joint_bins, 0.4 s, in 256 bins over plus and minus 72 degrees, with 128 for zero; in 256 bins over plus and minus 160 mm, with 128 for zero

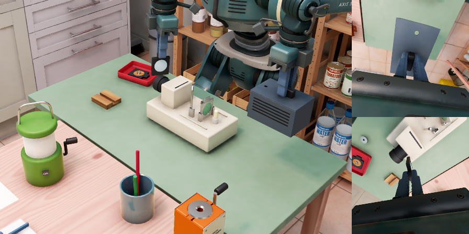R joints 117 3 -105 80 -63 83 -81, 450 47 224, 5 -2 -100, 46 89 1, 7. L joints -31 115 40 92 111 -95 107, 428 431 262, 1 0 -100, -100 2 -1, 14. Torso joints 346. Base. Camera 1338 912 854, -61 -55 -56, -68 73 3

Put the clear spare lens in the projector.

127 108 133 113 128 130 107 11 128 128 128 128 128 128 128 20 128 128 128 128
